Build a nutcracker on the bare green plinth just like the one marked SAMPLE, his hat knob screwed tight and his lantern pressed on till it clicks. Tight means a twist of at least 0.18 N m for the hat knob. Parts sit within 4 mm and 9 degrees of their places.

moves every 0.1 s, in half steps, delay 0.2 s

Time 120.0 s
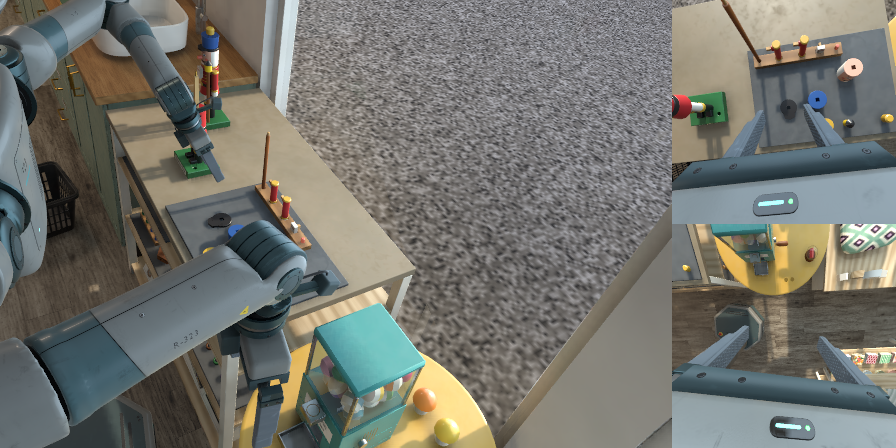C542 R494674350500600500533500406128e430606294 L451742553532592520552501415072e372655601

L510592413e599564458
L505596418497500501500e588570454
L502598420497502501500
L503596423
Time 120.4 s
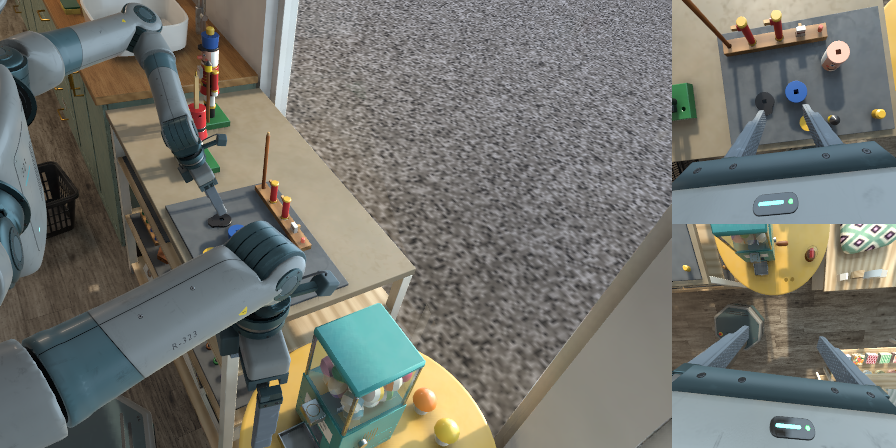C542 R494674350500600500533500406128e430606294 L455758537530593519552500415069e394665595

L500592437
L498582454499500502500e538562461
L496562476e521542475
L498542490e509526487
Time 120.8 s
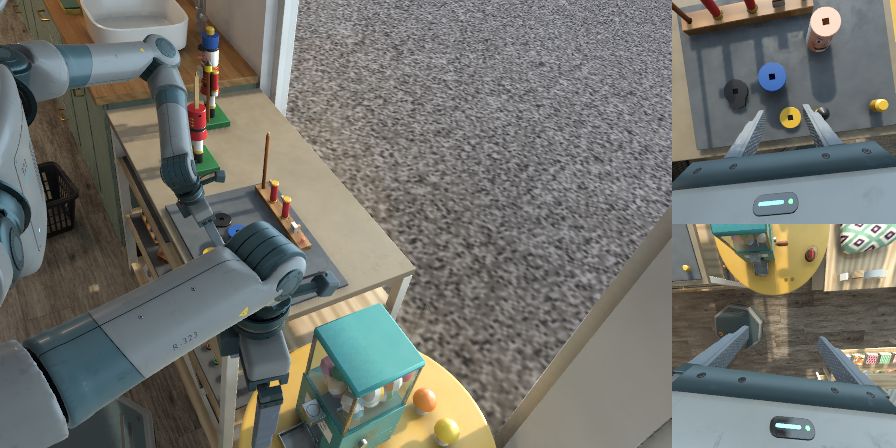C542 R494674350500600500533500406128e430606293 L456776524530594518552500414069e406679586

L496522498e503512495
hold
L497500501
hold
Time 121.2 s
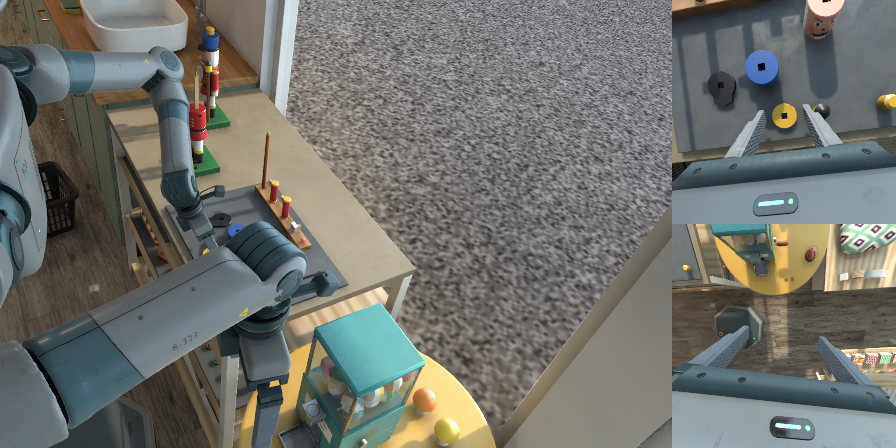C542 R494674350500600500533500406128e430606294 L456783522529594518552501414069e409686582

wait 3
L496500503
hold
L496500503
hold
hold
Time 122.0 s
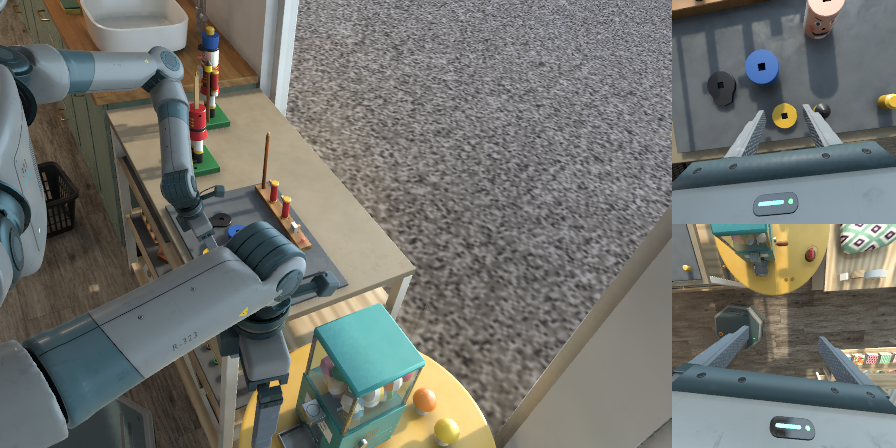C542 R494674350500600500533500406128e430606294 L456783522529594518552500414069e409685582

L497506501
L497514501
L497518501
L499518502
L499512502
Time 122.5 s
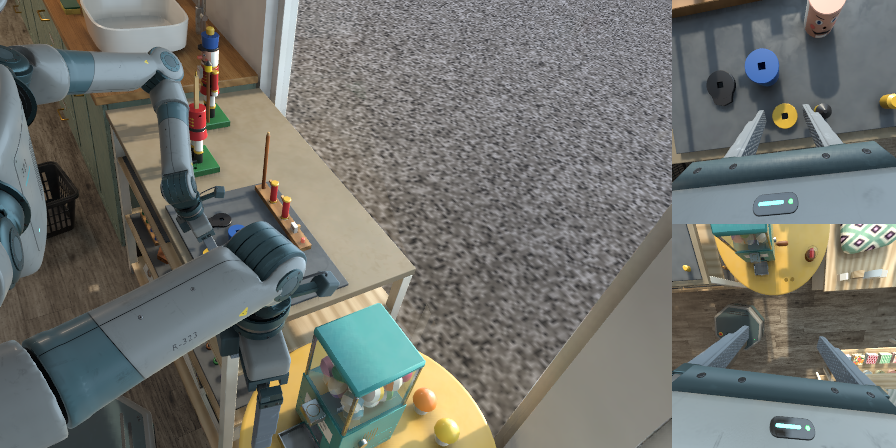C542 R494674350500600500533500406128e430606294 L456784522529594518552500414069e409686582

hold
hold
L497498501498500499460
L497498501498500499460
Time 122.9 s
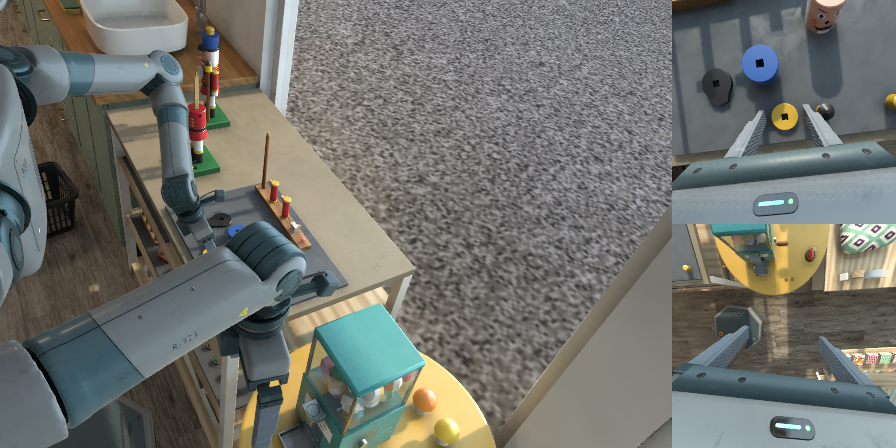C542 R494674350500600500533500406128e430606294 L456787522529594518552500414069e408688581

L497498501500500500460
L497498501500500500490
L497500501500500500490
L499500502501500498490
hold
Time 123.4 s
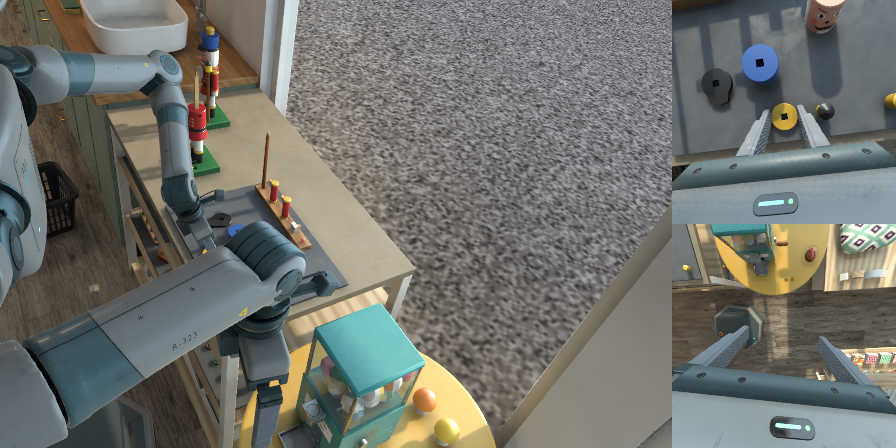C542 R494674350500600500533500406128e430606294 L456787522529594518552500414048e408688582

L497498501
hold
hold
hold
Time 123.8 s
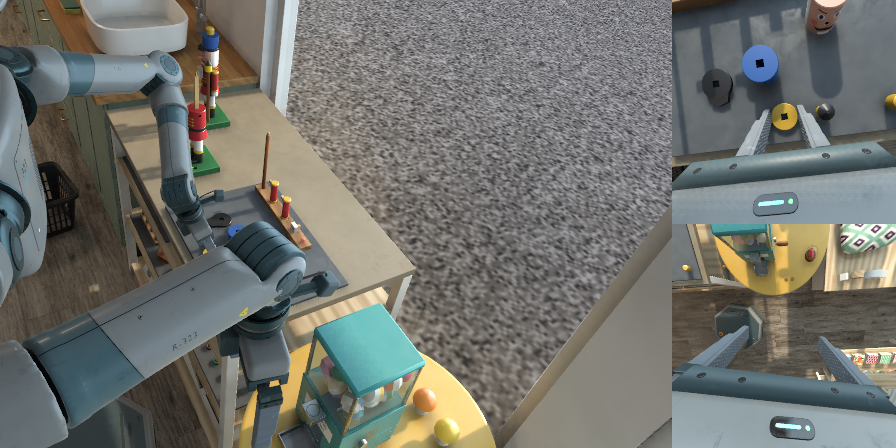C542 R494674350500600500533500406128e430606294 L456787522530594518552500414048e408688581

hold
L497488501
L496476504
L494456517
L490440533e478450531
L483426556e457432546
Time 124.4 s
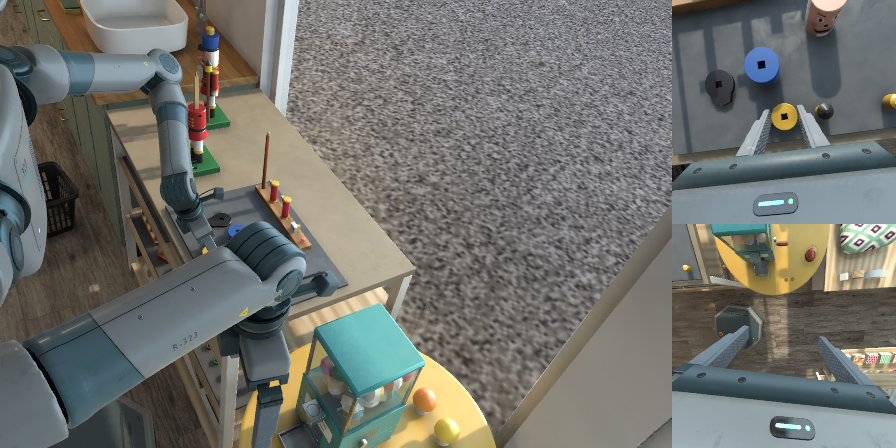C542 R494674350500600500533500406128e430606294 L456785522530594518552500414048e408687582

L477418573
L473416585
L472414591
L472414591
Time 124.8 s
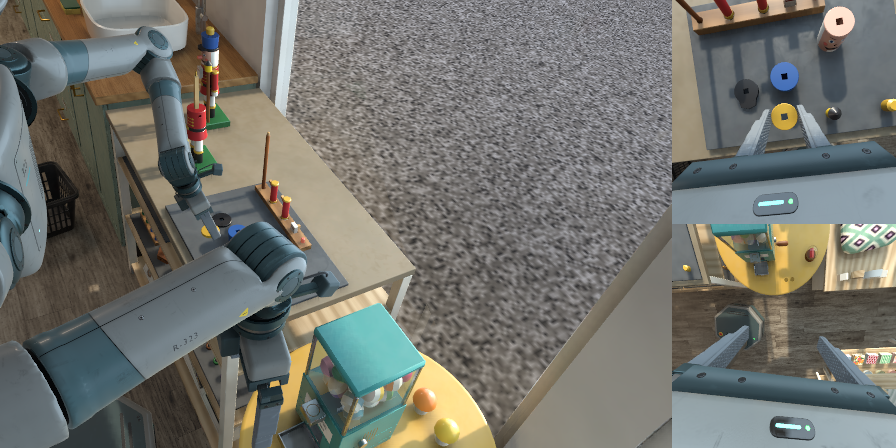C542 R494674350500600500533500406128e430606294 L454773531530594518552500414048e400677589

L472414591e397428540
L473414589
L473416589
L473416589
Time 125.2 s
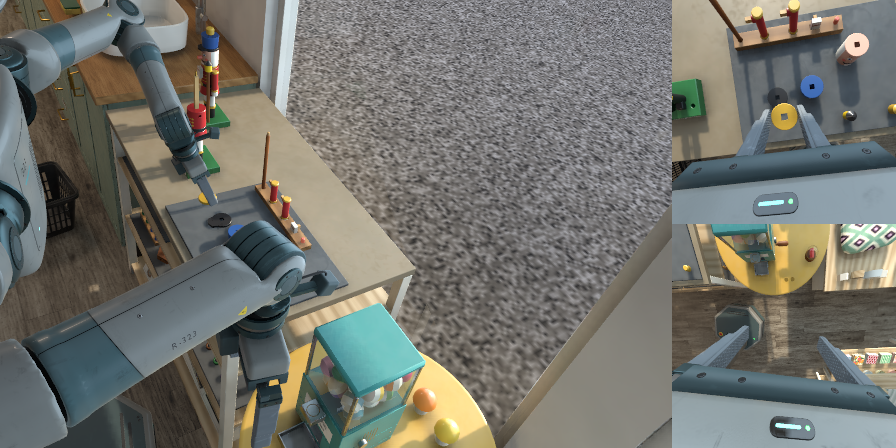C542 R494674350500600500533500406128e430606293 L449758547530594518551500414048e381664599

L472416591
L472416591
L472416591
L472416591
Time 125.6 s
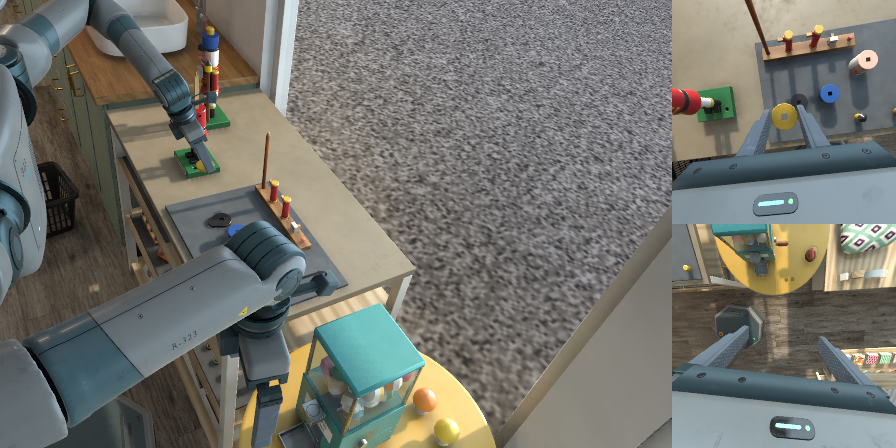C542 R494674350500600500533500406128e430606294 L444743564530594518551500414048e360655603

L471418593
L471418593
L471418593
L471418593
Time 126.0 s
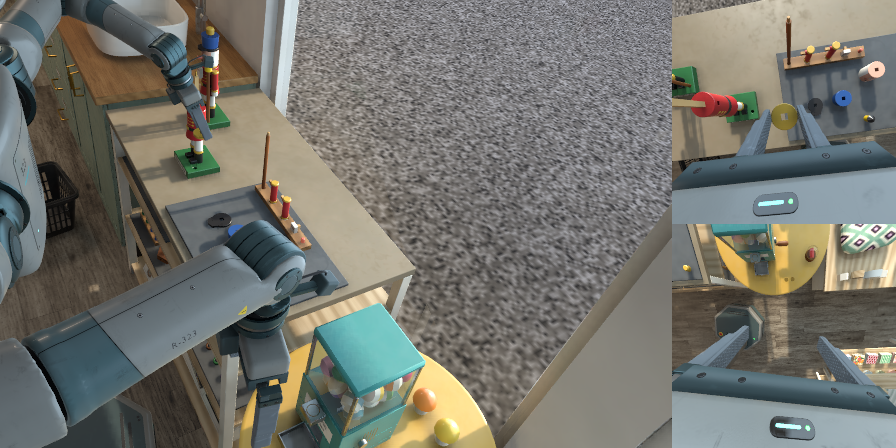C542 R494674350500600500533500406128e430606294 L439726582530594517551500414048e342652602

L471420593
L470426597
L471432599
L471440602
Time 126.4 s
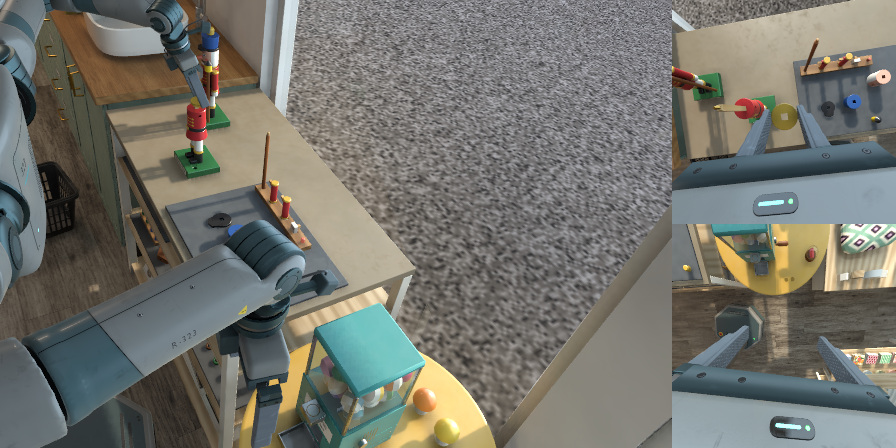C542 R494674350500600500533500406128e430606294 L434711600530594517551499414048e330652600

L472450600
L476466589
L479486570
L487504545
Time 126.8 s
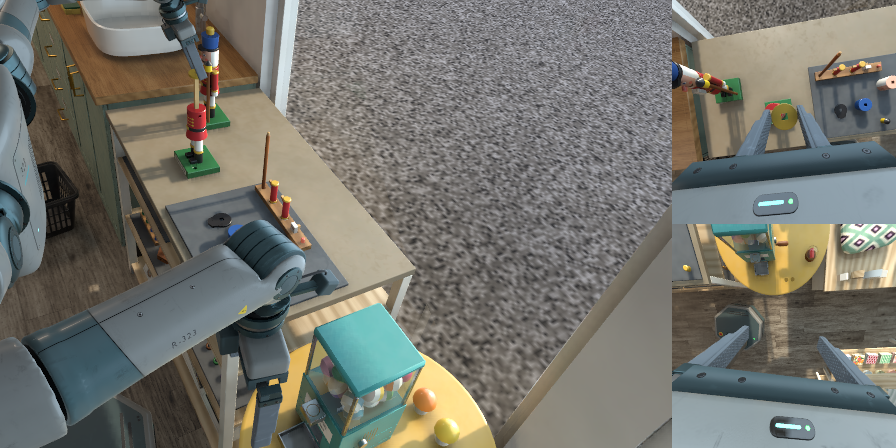C542 R494673350500600500533500406128e430606294 L429701618530594517551499414048e326652599

L492516521
hold
hold
hold
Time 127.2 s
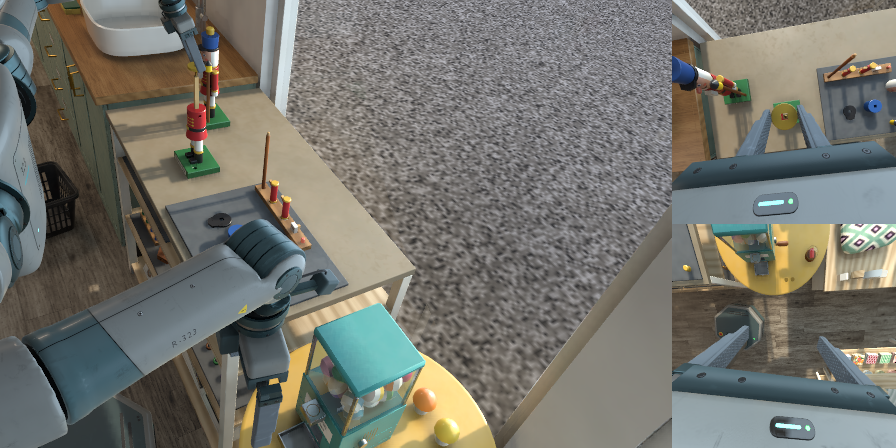C542 R494673350500600500533500406128e430606294 L427701626530594518551500414048e324653599

hold
L498500499
hold
L498504499
L497506496
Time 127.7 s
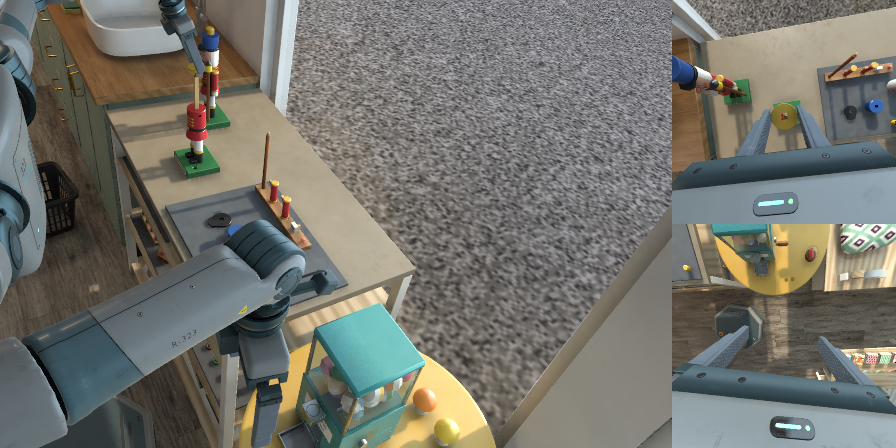C542 R494673350500600500533500406128e430606294 L427702626530594518552500414048e324653599

L497508496
L496510498
L498512499
L498512499
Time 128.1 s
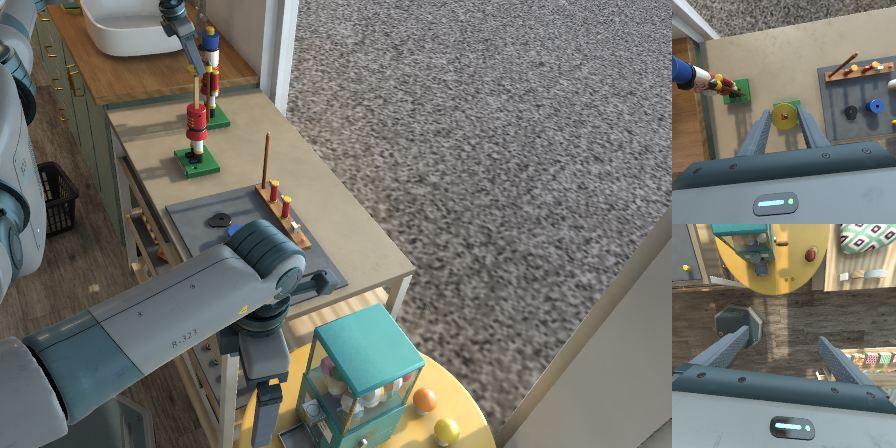C542 R494673350500600500533500406128e430606294 L427704626530594518552500414048e324653599

L498510499
L498510499
L496510498
L497512496
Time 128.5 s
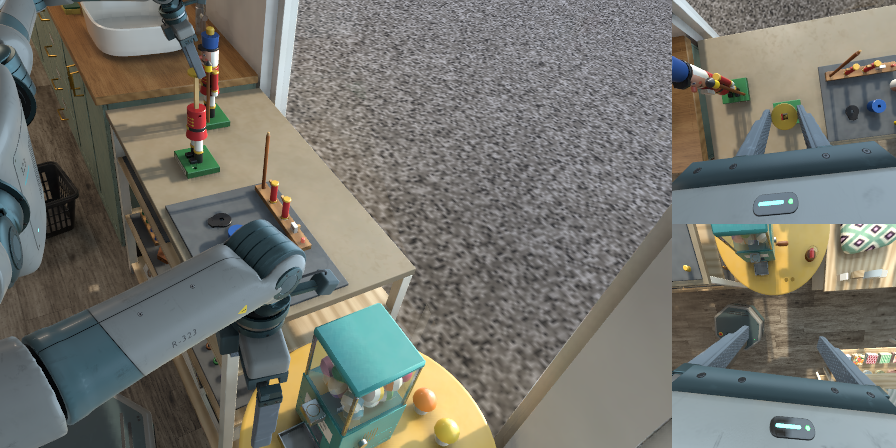C542 R494673350500600500533500406128e430606294 L427706626530594518552500414048e324653599

L497510496
L498506499
hold
hold
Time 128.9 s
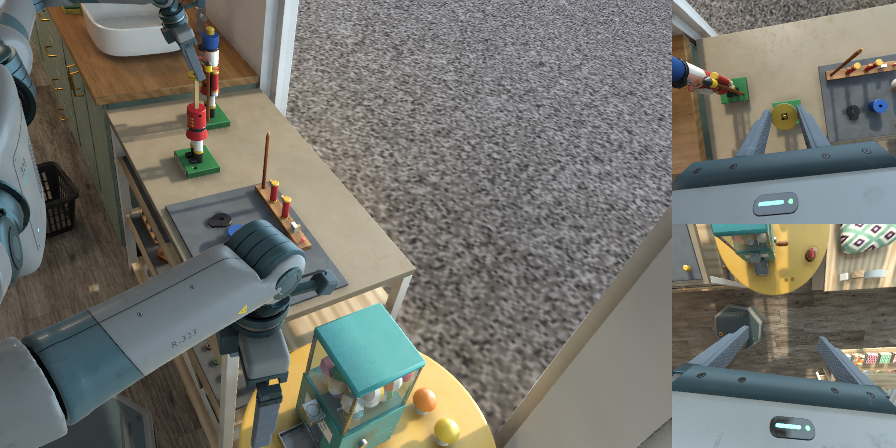C542 R494673350500600500533500406128e430606294 L427709626530594518552500414048e323653598

hold
hold
hold
L500496496
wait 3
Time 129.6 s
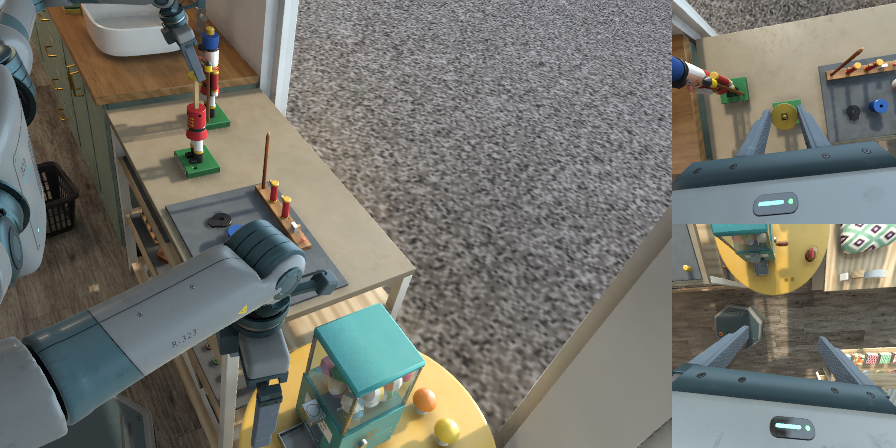C542 R494673350500600500533500406128e430606294 L427709626530594518552500414048e323653598

L496506498
L496518498
L496538498
L498556499
L498574499
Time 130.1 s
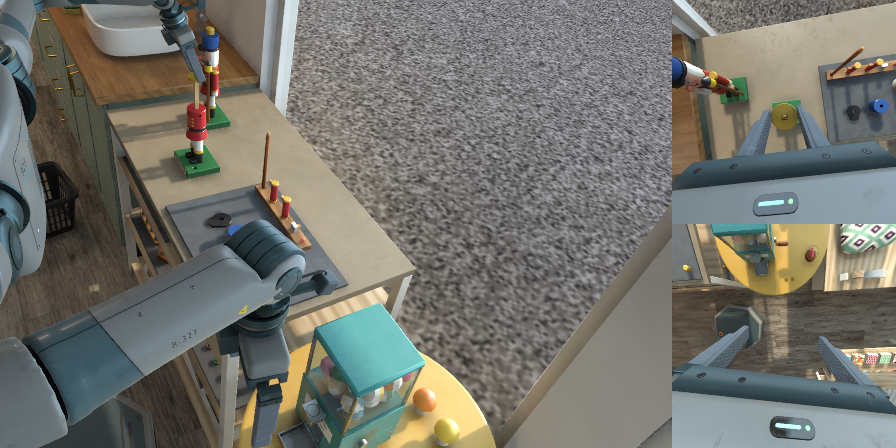C542 R494674350500600500533500406128e430606294 L427710626530594518552500414048e323654598

L498582499
L498582499
L498572499
L496554498
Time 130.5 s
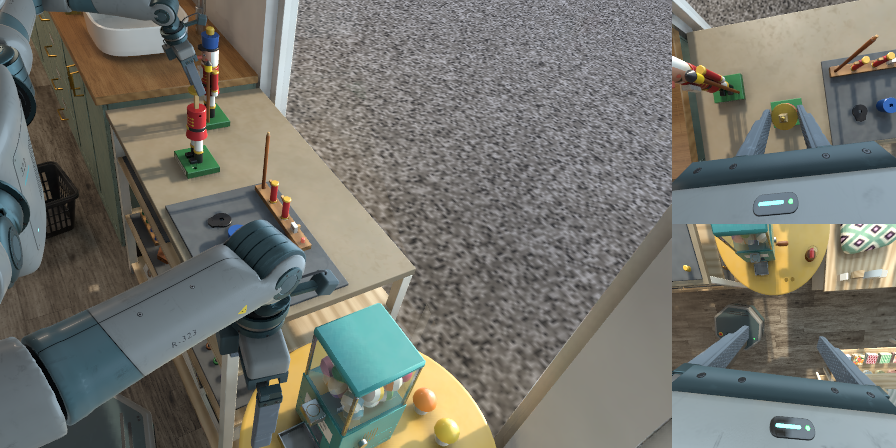C542 R494673350500600500533500406128e430606294 L427723626529594518552500414048e323654598

L496534498
L498516499
hold
L498500499
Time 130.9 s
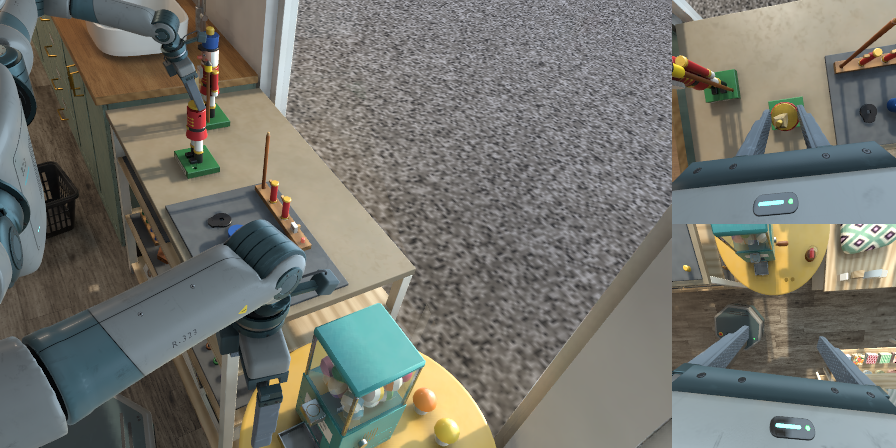C542 R494673350500600500533500406128e430606294 L427734626530594518552500414048e324655599

hold
hold
L498498499500500500522
hold
hold
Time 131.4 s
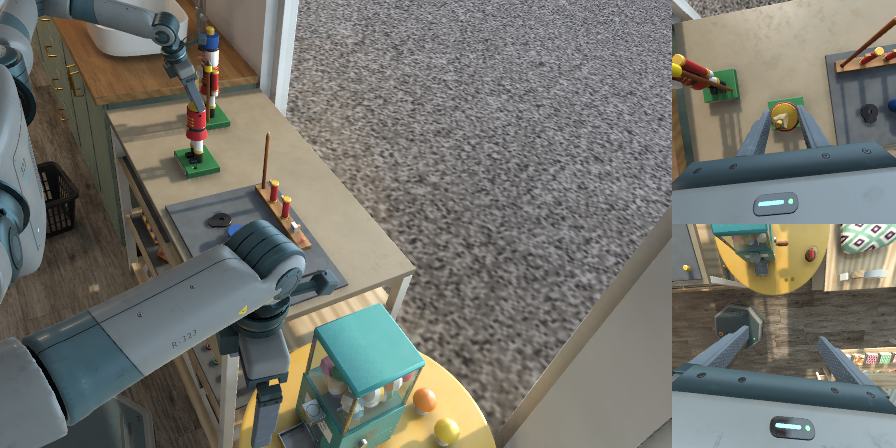C542 R494674350500600500533500406128e430606294 L427735626530594518552500414051e324655599

hold
L496492496
L492482494
L487470480
L480462459
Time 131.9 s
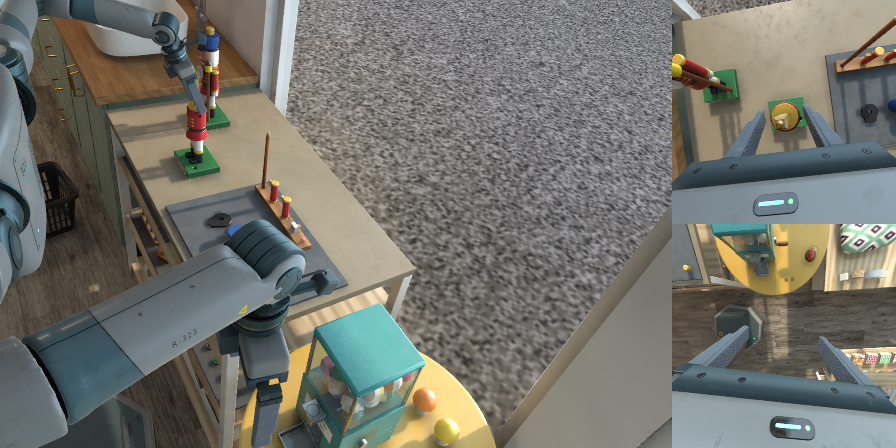C542 R494673350500600500533500406128e430606294 L427735626530594518552500414070e324655599

L477470430
L478492406
L485516387
L494530377
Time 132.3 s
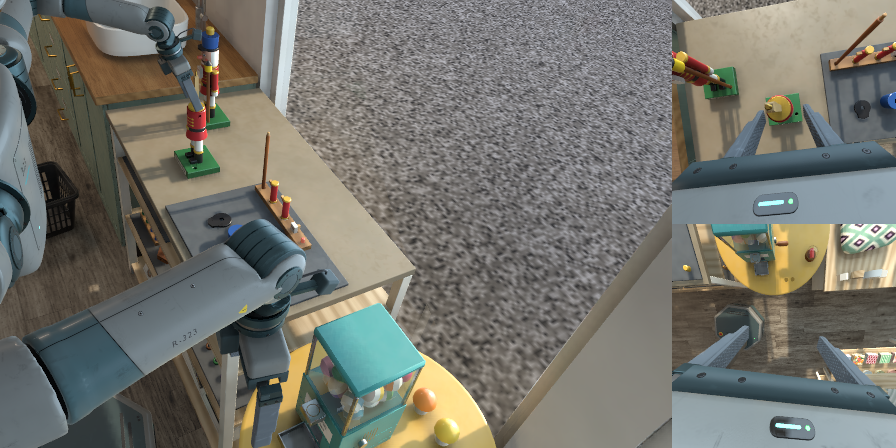C542 R494673350500600500533500406128e430606294 L425730621530594518552500414070e320655597

L508538377
L526544381
L546550389500500500503
Re502500501 L564552398e623504528
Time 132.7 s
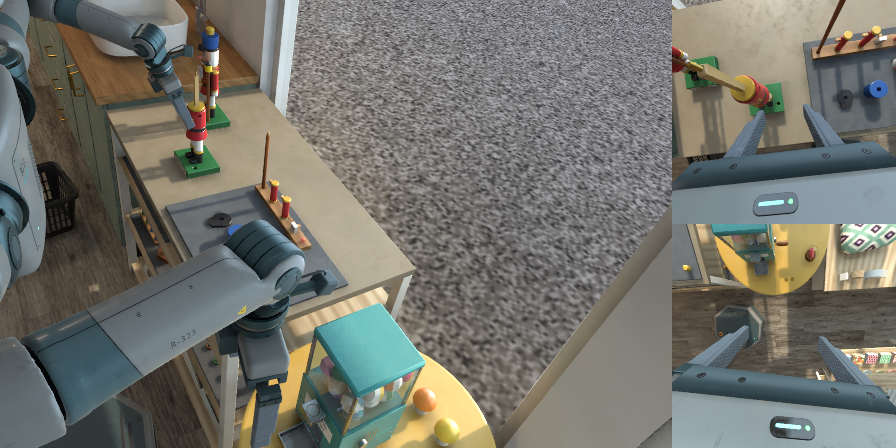C542 R494673350500600500533500406128e430605294 L423734598530594519552501415070e320655597

L576554406
L583550414
L585552415497500501500
L587548416
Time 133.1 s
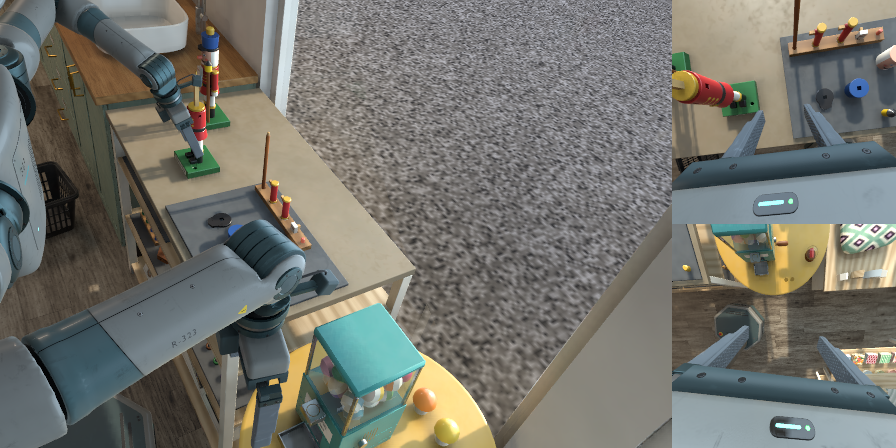C542 R494674350500600500533500406128e430606294 L434743579530594519552501415073e340656602

L588544414498502499503
L591540416e647526475
L593538417e645526465
L597534419e643524455
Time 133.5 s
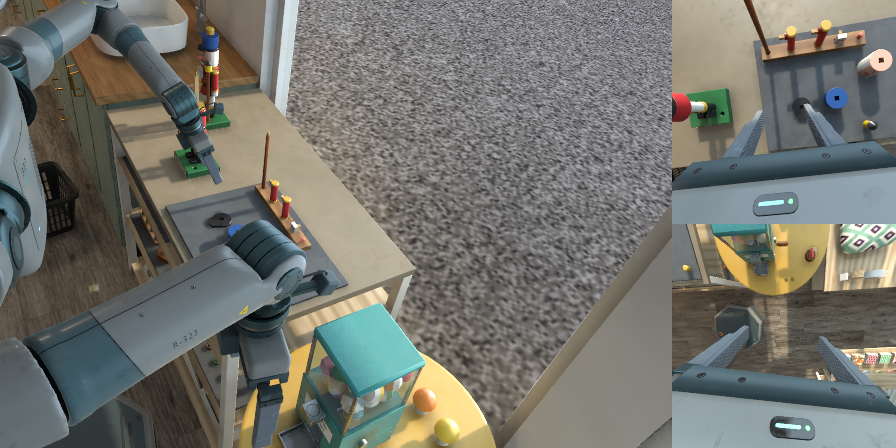C542 R494674350500600500533500406128e430606294 L450753564529594518552501415077e368661602

L598528419
L600522420
L601520423
L604516422e615522430
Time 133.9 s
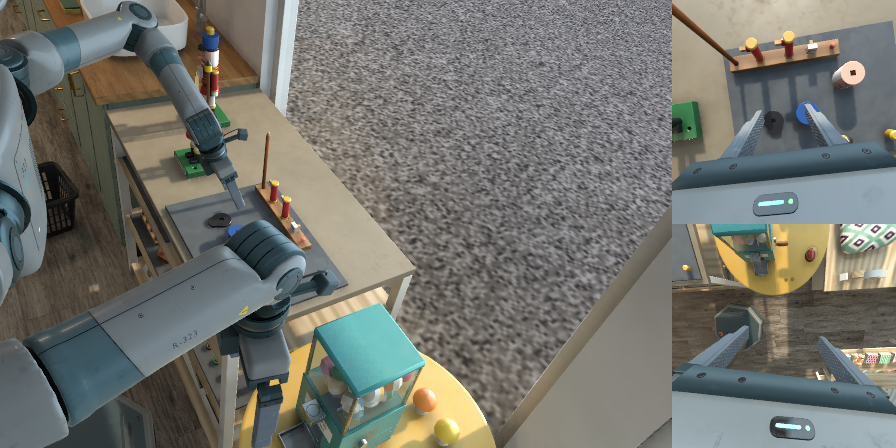C542 R494674350500600500533500406128e430606294 L468759549529594518552500414076e394665594

L603514424e608518427
L602512426e601516423
L590518436e586520427
L574528445
